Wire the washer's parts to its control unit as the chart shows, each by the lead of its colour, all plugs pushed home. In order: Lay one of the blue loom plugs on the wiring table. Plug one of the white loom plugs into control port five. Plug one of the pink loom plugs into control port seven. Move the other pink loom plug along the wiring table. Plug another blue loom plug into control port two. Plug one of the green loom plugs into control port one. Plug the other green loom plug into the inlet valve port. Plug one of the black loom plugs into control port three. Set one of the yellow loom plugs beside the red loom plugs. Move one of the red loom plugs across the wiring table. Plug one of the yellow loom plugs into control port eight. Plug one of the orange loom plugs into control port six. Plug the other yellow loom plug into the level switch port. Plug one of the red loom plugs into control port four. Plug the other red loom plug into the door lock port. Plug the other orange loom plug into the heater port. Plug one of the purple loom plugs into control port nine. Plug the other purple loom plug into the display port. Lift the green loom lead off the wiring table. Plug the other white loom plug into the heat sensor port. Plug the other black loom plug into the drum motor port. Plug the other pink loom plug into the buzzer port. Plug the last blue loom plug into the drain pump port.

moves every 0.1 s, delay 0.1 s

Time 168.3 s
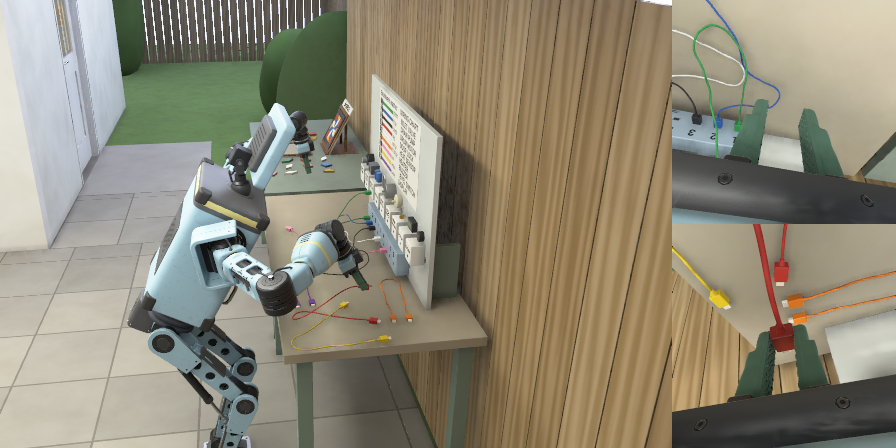C524 R518748707550587505489500599019e460717638 L470725899521598503486500599030e397716914

R482472542500482500500
R480482547500482500500e520485518
R479493550501483500500e521485522
R478501550501483500500
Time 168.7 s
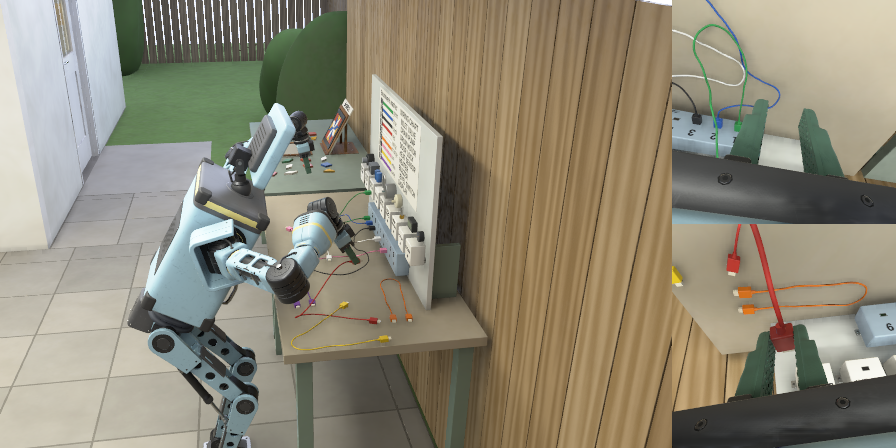C524 R511737726547587518463500593019e468710646 L470725899521598503486500599030e397715914

R478511548500482500500
R479520545500482500500
R482530539501482500500
R484539534501482500500
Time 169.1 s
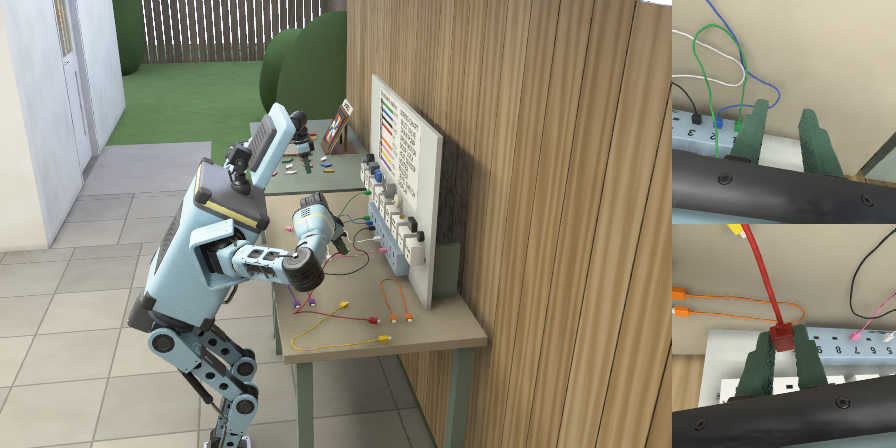C524 R502743747540587530440501580019e478712656 L470725899521598503486500599030e397715914

R487545527500483500500e512520512
R489547522500484500500
R489547520500485500500
R490546518500486500500
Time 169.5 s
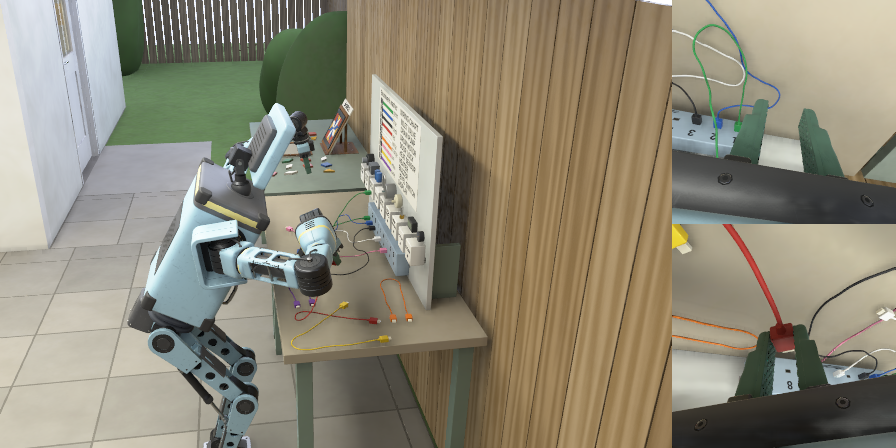C524 R496763758531587539422500562019e483722661 L470725899521598503486500599030e397716914

R492543516500488500500
R494538513501490500500
R495530508501493500500e501516505
R497521503500497500500e500510503
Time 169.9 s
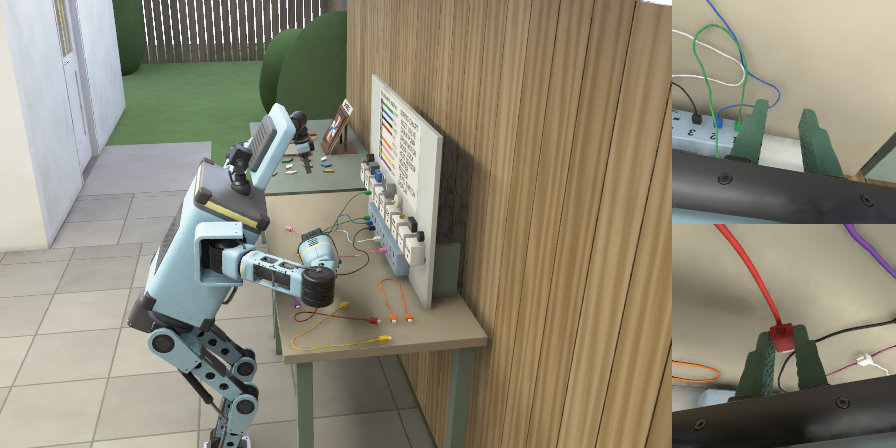C524 R493781765524587544412500548019e485732664 L470725899521598503486500599030e397716914

R499510501e501503503
Re500502501
hold
hold
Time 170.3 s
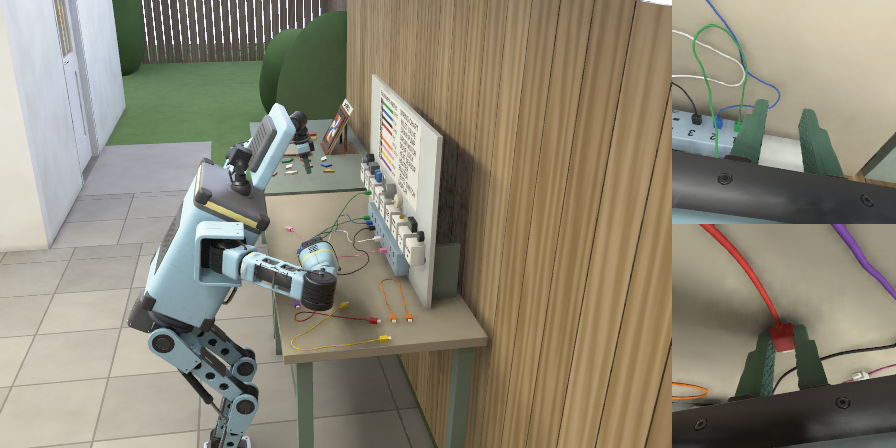C524 R492785765523587544412500547019e485733664 L470725899521598503486500599030e397715914

hold
hold
R500500500500500500511
hold
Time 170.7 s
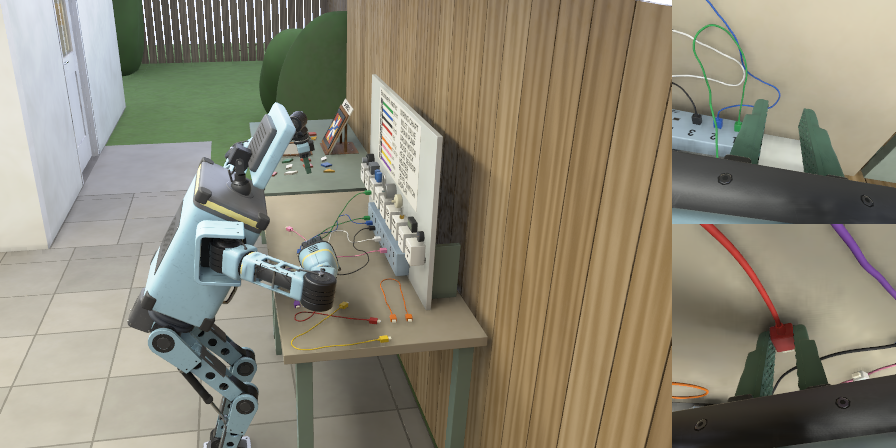C524 R493785765523587544412500547020e485733664 L470725899521598503486500599030e397715914

hold
hold
R499496498
R498490495
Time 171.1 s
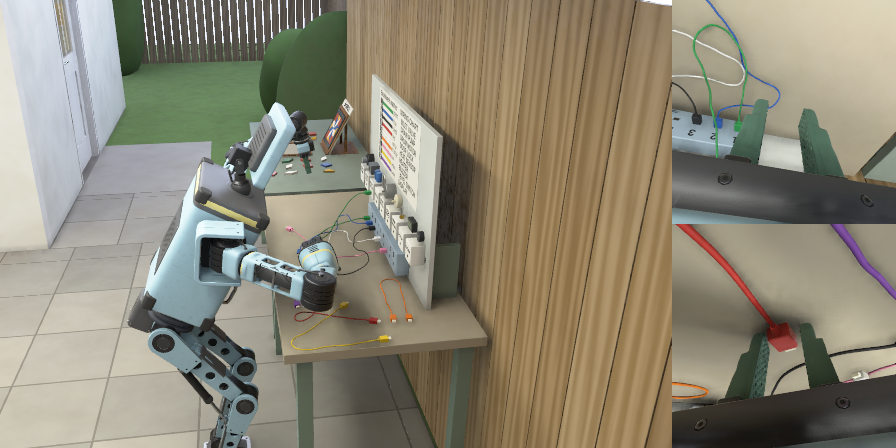C524 R492784765523587544412500547030e485733664 L470725899521598503486500599030e397715914

R497482493
R496475492
R497472494
R499473498
